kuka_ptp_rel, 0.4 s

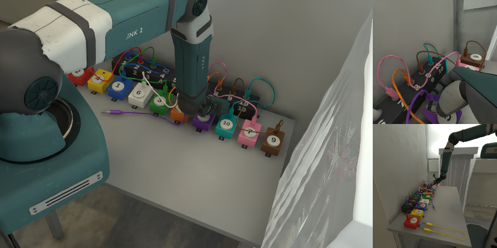R joints -14 87 84 -38 74, 637 179 791, 31 67 -67, 75 -61 -26, 4, tips 12 32 124, 16 57 125, 7 45 63. Torso joints 831. Base. Camera -12 -411 1653, 46 48 -75, 79 -60 9

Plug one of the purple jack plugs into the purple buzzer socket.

PTP_REL {A1 0.00, A2 -0.08, A3 0.15, A4 -0.08, A5 0.00}
GRIP(10.2)
SET_thumb({thumb_x -0.7, thumb_y -7.5, thumb_z 1.0})
SET_index({index_x -1.2, index_y 7.7, index_z 1.0})
